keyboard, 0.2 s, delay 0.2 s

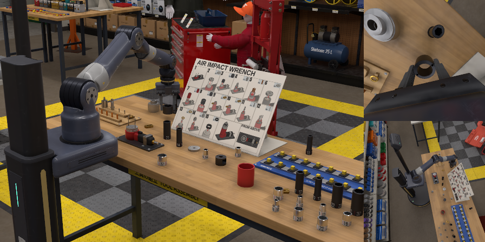R -66 780 2455, 0 100 -1, 99 0 12, 50. Base. Camera 833, 0 33 95, 100 0 0

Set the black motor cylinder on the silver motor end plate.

> a5 r31 s10 q2 x10
